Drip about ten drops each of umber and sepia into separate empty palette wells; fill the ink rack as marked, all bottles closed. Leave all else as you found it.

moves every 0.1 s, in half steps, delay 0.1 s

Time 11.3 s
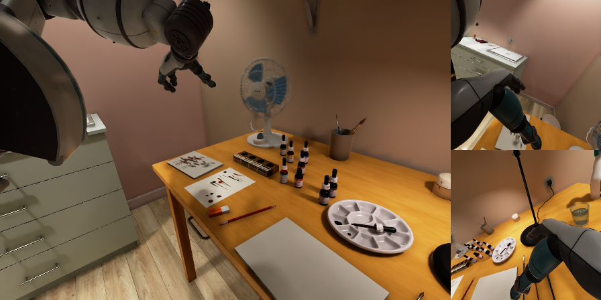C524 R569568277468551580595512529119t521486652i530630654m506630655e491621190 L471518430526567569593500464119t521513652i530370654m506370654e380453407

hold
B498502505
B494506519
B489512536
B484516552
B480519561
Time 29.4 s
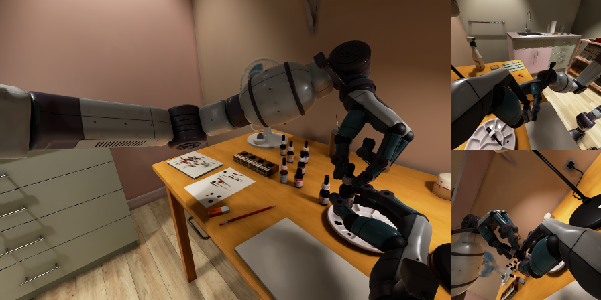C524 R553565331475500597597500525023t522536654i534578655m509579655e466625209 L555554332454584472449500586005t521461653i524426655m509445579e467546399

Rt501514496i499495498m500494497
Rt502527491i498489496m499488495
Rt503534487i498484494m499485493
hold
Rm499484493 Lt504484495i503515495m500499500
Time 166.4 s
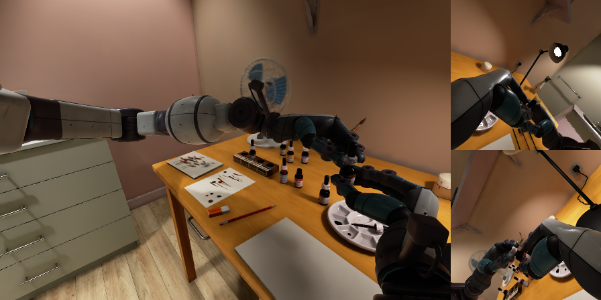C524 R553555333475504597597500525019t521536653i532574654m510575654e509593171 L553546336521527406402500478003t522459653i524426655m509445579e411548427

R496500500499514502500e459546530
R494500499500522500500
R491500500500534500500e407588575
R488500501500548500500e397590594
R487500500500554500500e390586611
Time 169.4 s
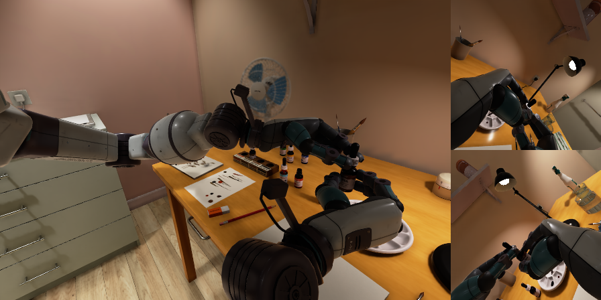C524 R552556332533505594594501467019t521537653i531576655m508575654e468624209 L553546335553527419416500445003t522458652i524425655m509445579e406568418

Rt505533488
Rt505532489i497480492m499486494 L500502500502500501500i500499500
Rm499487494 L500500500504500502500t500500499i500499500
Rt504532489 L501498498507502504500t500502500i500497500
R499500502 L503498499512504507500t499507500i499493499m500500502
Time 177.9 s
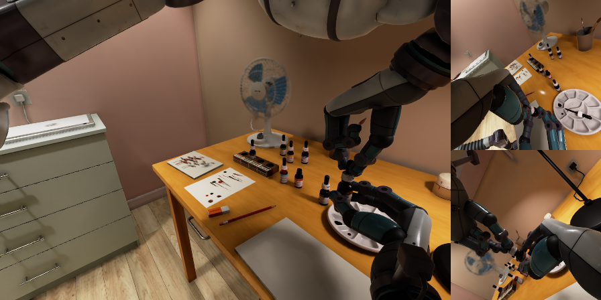C524 R553564332475504597597501525019t521536653i534574654m508575654e511588167 L554548334500600500549499413000t521454653i524430654m509444579e482458375

Lt505487496i502511496
L500498500500502500500t502495499i501505499
L500498500500506500500t499500500i500499500
L500500500498506499500t500500499
L500500500498504499500t501500499
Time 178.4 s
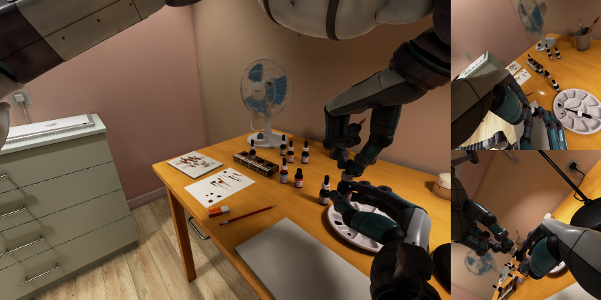C524 R553564333474504597597501526019t521536653i534574654m508575654e512588167 L554548334500600500546500411000t520456653i524428655m509444579e482458375

Li500500499
Lt501501500i499499500
Rt504531489i496481492m500488495 L501500498500510500500t501505500i499494500m500500502
L501500498500524500500t501511500i498489500m500502505
L498500499500546500500t501511501i498488500m500501510e482482513
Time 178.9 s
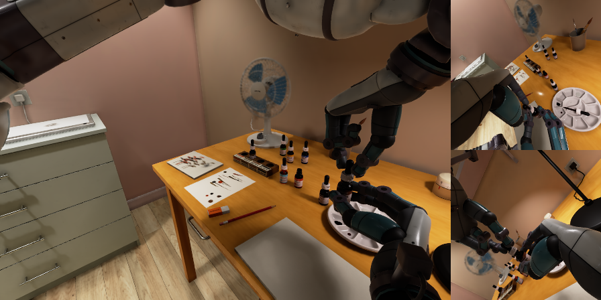C524 R553564333475504597597501525019t521536653i533574654m509575654e511588167 L554548334500600499541499409005t520459653i524424655m509444580e481457376

L497500501501568498500t501507500i499493500m500501506
L497498501499586497500i500498500
L498500499499598497500i500501500m500500503e449516577
L499500502499602497500
L499502502497604496500
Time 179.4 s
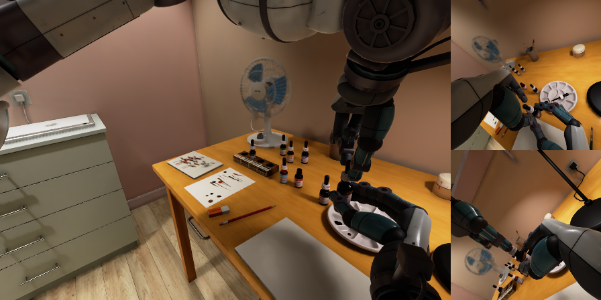C524 R553564332475504597597500525019t520536653i532574654m509575654e511588167 L554548333499600500469499405017t521468653i523415655m509446588e473455386

Ri499482493m499489495 L499500502497604496500t500500501m499500503e421518587
L497500501497602496500e419522583
L497500501497600496500m500500503
L499502502497598496500e427542572
L503504504496588498500
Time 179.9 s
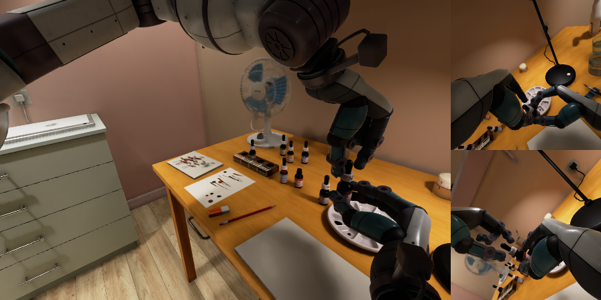C524 R553564333475504597597500525019t520536653i533574654m509575654e511588167 L553548333499600501405499469017t521468654i523416655m509446592e454462407

L504502502496576498500e454534543
L502502501495570497500
L500500500496568498500
L502500501496564500500e489542521
L504500502496562500500e501564519
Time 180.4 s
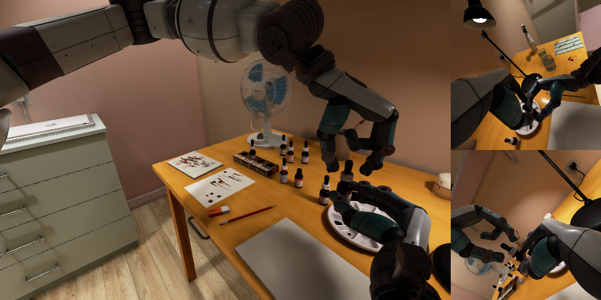C524 R553564333475504597597500525019t520536653i533574654m509575654e512588167 L553548333500600501407500537017t521468654i523416655m509446593e443471417

L503500499498564499500e509592521
L500502500498566499500
L502502501497568501500
L501502498499572502500
L502502496499576502500e554558475
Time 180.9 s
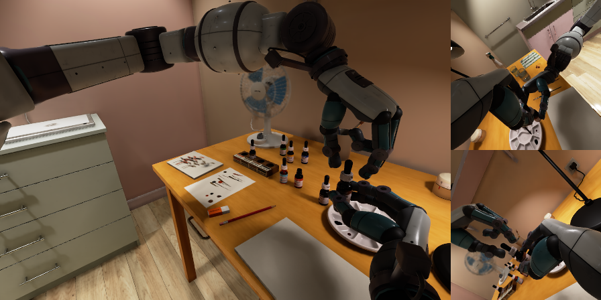C524 R553564333475504597597500525019t520536653i533574654m509575654e511588167 L554548333501600500445501584017t521468654i523416655m509446593e447491421

L501502498499572502500
L501500498499556502500
L501500498499534502500e528512481
L500500500499516502500
Rt506531489m499488495
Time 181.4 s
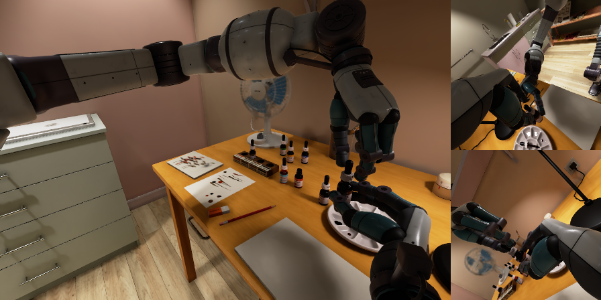C524 R553564333475504597597500525019t520536653i533574654m509575654e511588167 L554549333501600499492501600017t521468654i523416655m509446593e458501415

hold
hold
L497498501500494500500t500496500i500502500
L496496503500490500500t500494500i501505500
L496498503
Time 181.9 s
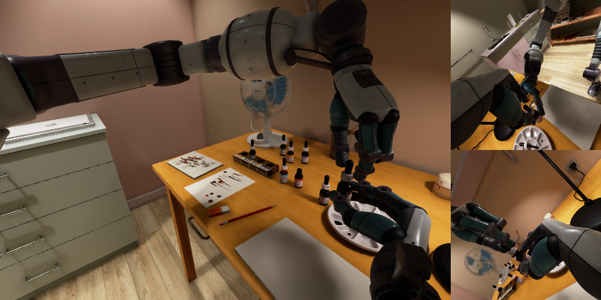C524 R553564333475504597597500525019t521536653i533574654m509575654e511588167 L554548333500600499490501600014t522466654i523417655m509446593e458501415

Lt500495500i501505500
Lt500495500i500504500
Lt500495500i500504500
Lt500495499i500504500
Lt500495499i501504500
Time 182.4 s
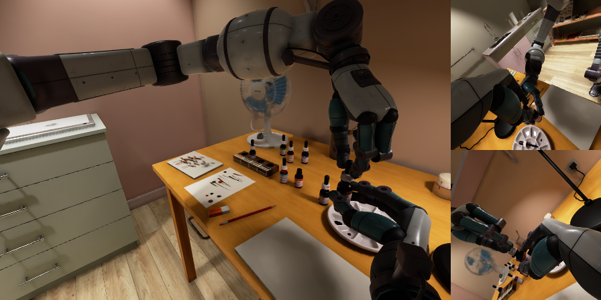C524 R553564333475504597597500525019t521536653i533574654m509575654e511588167 L553548333500600499488501599003t522458654i524424655m509446593e457501415

Lt500499500i501504500
L500500500500498500500t500501500i501505500
L500500500500486500500
L500500500502472501500t500497499i500502499
L497498501501450503500t500490498i500505498m500500497e461466522
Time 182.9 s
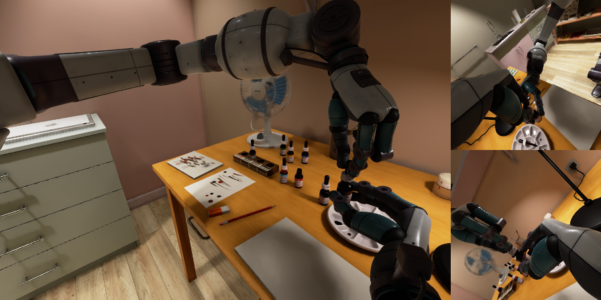C524 R553564333475504597597500525019t521536653i533574654m509575654e511588167 L554548333500600499484501599001t522458653i525429655m509446593e456501416

L497498501499430502500t501488497i501506498m500501496
L497498501500424500500t502488497i501509497
L498500499500430500500t503489496i502511496m500500496e459434512
L500500500498432499500t504487496i502513496m500500496
L500500500501434498500t504485495i502513495m500500496
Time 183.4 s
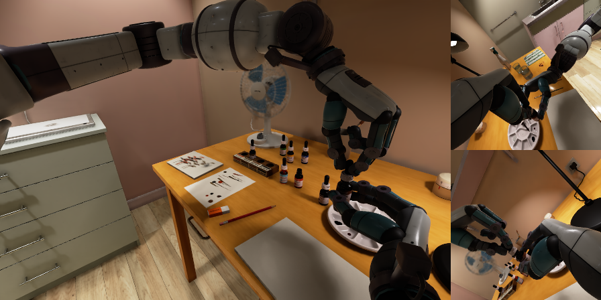C524 R553564333474504597597500526019t521536653i533574654m509575654e511588167 L553548333499600499428500570000t520455653i525430654m509446588e446488421

L497498501501436498500m500500496
L497500501500438500500t505484495i502513495m500500496e497470494
L497500501500434500500m500500496e512522499
L499500502502426501500e530560498
L501500503502420501500m500499497e546570491
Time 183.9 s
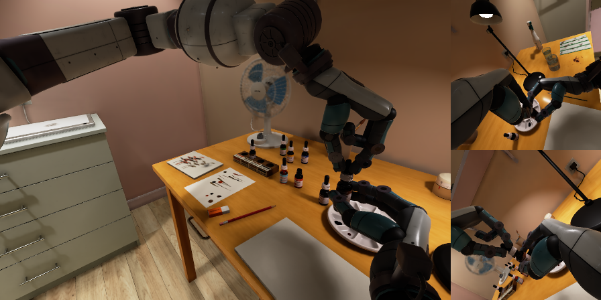C524 R553564333474504597597500526019t521536653i534574654m509575654e511588167 L553548333500600498401500516000t520454652i525431654m509446582e443479420

L500496500502418501500
L499490497504420502500
Rt504534488i497484495m498484493 L499492497504438502500
L499498497504458502500
L499500502504478502500
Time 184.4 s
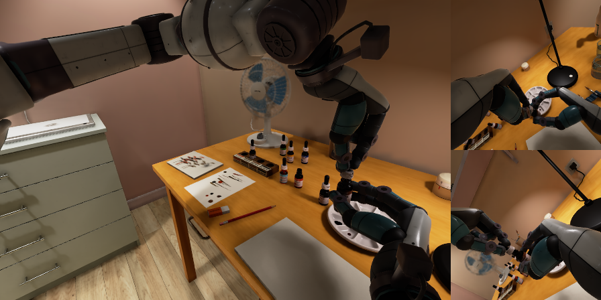C524 R553564332475504597597500525019t521536653i533574654m509575654e511589167 L553547333500600498412499453000t521454653i525431654m509445579e455485414

hold
Ri498483494
hold
Lt504487496i501510497m500499499
Lt504491497i501507498
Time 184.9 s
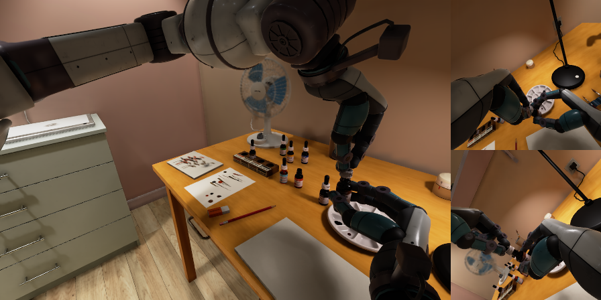C524 R553564333475504597597500525019t520536653i533574655m508575654e511589167 L553547333500600499415500448000t521454653i525431654m509445579e458484412

Lt504493498i501505499
Lt503496499i500503499
Lt501498499i500501499m500501502
Li500502499m500501504
Lt499497499m500501505
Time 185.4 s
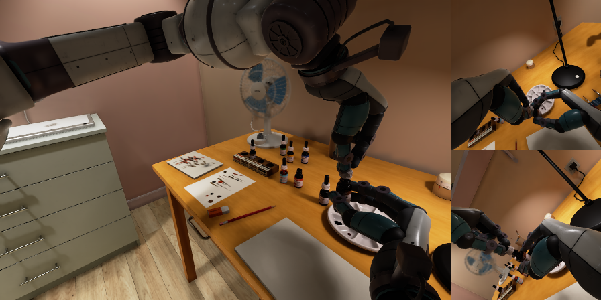C524 R553564333475504597597500525019t520535653i533574655m508575654e511588167 L553547333500600499415500448000t523456653i524428655m509445579e458484412

L500498500m500500504
Lt499498500i500502500m500500503
Lm500500503
Lm500500503
hold
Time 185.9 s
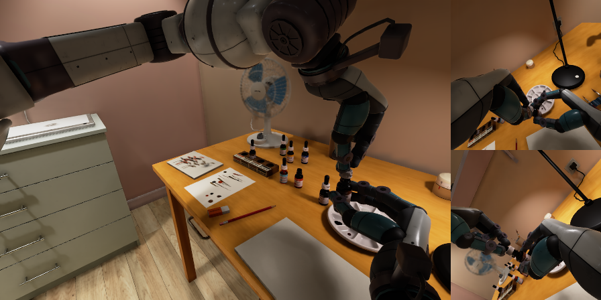C524 R553564333475504597597500525019t520535653i533574655m508575654e511589167 L553546333500600499415499448000t522456653i524427655m509445585e458484412

L500498500m500500502
L500490500
L500478500
L500462500
L498448499m500500501
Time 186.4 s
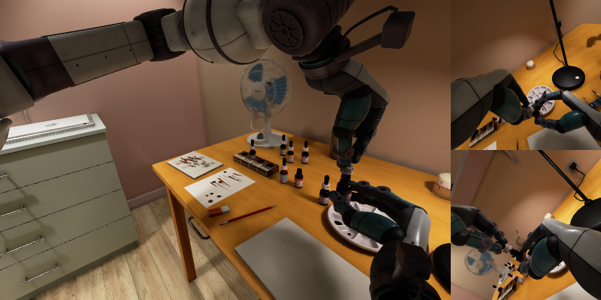C524 R553564333475504597597500525019t520536653i533574655m508575654e511589167 L553543334500600499415499448000t522456653i524427655m509445588e458483412

L498442499e493468496
L502442501e493468496
L509452505e496474495
L519468510e500486496
L540490519e507500495
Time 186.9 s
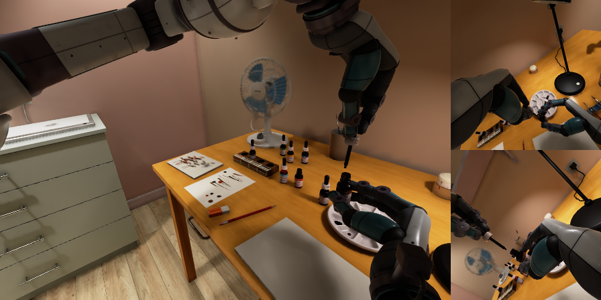C524 R553564333475504597597500525019t520536653i533574655m508575654e511588167 L554529334500600499415499448000t522456653i524427655m509445589e457476411

L558514527e515512494
L572544534e522528494
L577566539e527542492
L578586540499500497500e529556493
L579594538499500497500e531560489
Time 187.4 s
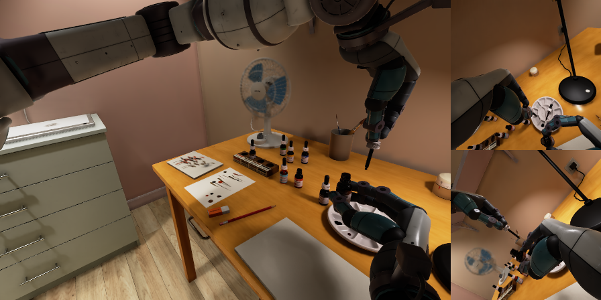C524 R553564333475504597597501525019t520536653i533574655m508575654e511589167 L571539342499600499415499448000t522456653i524427655m509445589e462481409

L579596538e534556484
L578598537e532560483
L571592536e530560482
L559586530e526550482
L539576521
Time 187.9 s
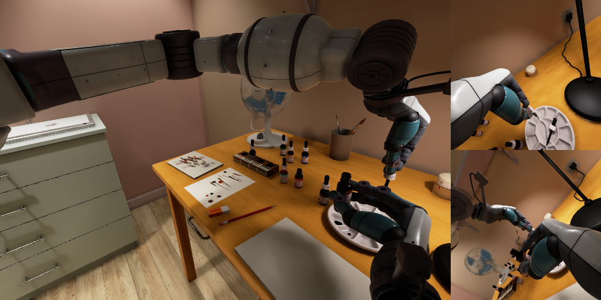C524 R553564333475504597597500525019t520536653i533574655m508575654e511588167 L591563352498600499415498448000t522456653i524427655m509445589e471496404

L522558510
L507542504t499498499
L502524501
hold
hold
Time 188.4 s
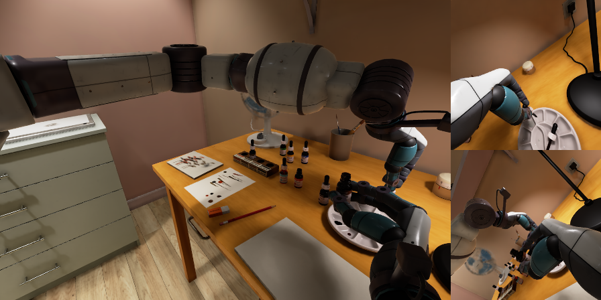C524 R553564333475504597597500525019t520536653i533574655m508575654e511588167 L595575354499600499415499448000t521456653i524427655m509445589e474504402

L500500500
hold
Li500503499
Lt501497500i501504499m500500499
hold
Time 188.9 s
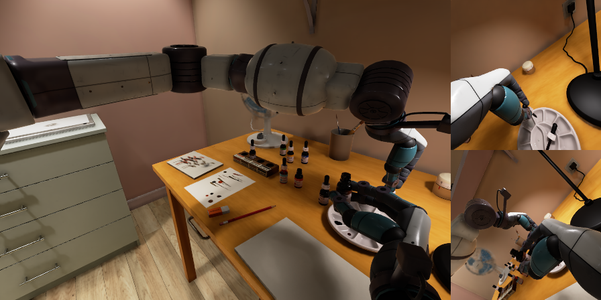C524 R553564333475504597597500525019t520536653i533574655m508575654e511588167 L595575354500600499415499448000t521456653i524428655m509445589e474505402

Lm500500498
Lt500496499
hold
hold
hold
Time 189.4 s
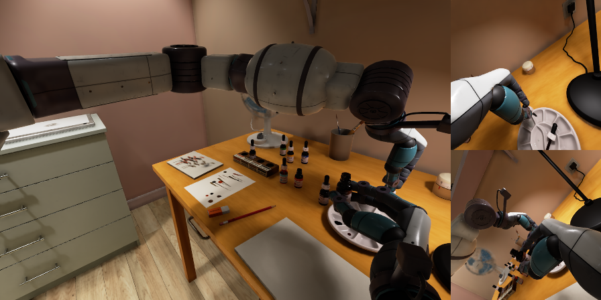C524 R553564333475504597597500525019t520536653i533574655m508575654e511588167 L595575354500600499415499448000t521456653i524428655m509445587e474505402

hold
hold
hold
hold
Lt501495498i501505498m500500498
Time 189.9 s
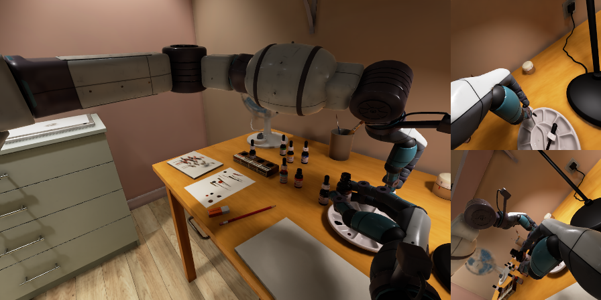C524 R553564333475504597597500525019t520536653i533574655m508575654e511588167 L595575354500600499415499448000t521456653i524428655m509445587e474505402

Li501506498m500500497
Lt501494498i501507498m500500496
Lm500500497
Lm500499497
hold
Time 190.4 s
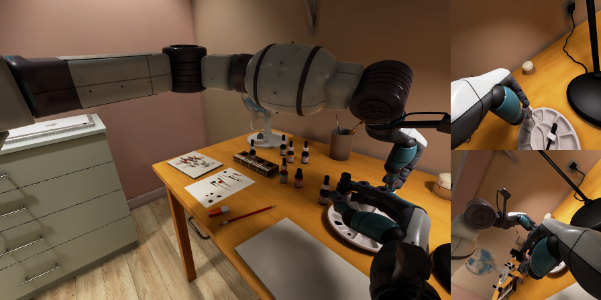C524 R553564333475504597597500525019t520536653i533574655m508575654e511588167 L595575354500600499415499448000t521456653i525429655m509445583e474505402

hold
hold
hold
hold
hold
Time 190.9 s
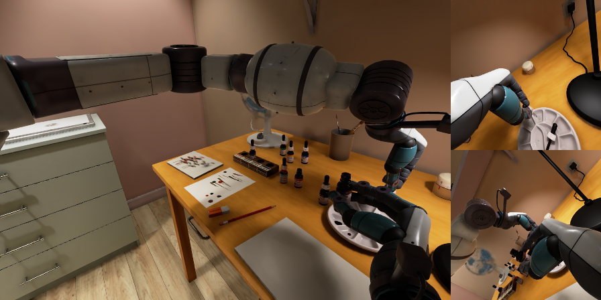C524 R553564333475504597597500525019t520536653i533574655m508575654e511588167 L595575354500600499415499448000t521456653i525429655m509444581e474505402

Lt501491498i501509497
Lt501488497i501511496m500500499
Lt502488497m500500498
hold
hold
